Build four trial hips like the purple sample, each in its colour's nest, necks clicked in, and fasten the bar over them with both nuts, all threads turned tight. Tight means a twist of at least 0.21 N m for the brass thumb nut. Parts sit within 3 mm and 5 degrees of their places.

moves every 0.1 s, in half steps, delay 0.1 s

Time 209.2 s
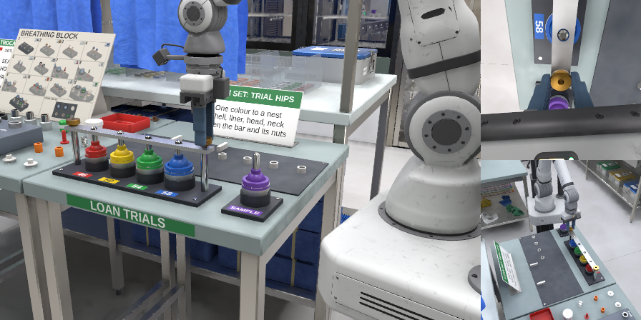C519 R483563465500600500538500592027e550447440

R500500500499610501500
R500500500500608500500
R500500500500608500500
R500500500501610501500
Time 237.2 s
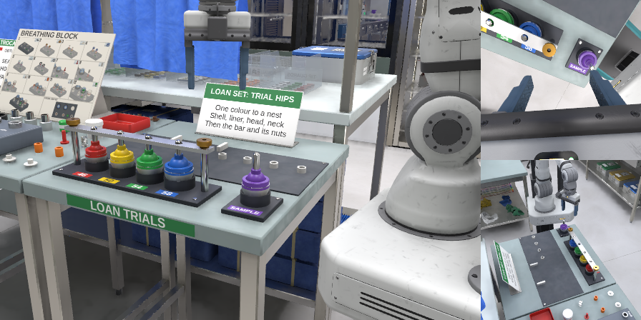C519 R489536460500600500600500506080e570442432

hold
hold
hold
hold
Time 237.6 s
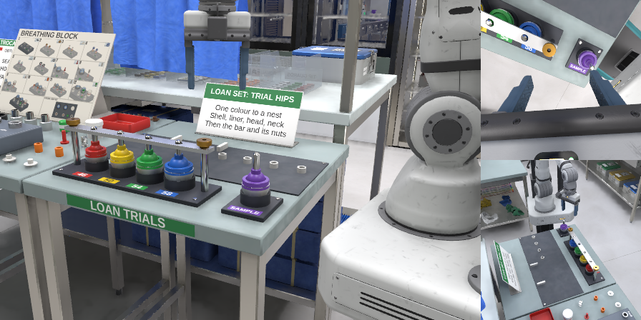C519 R489536461500600500600500506080e570442432

done
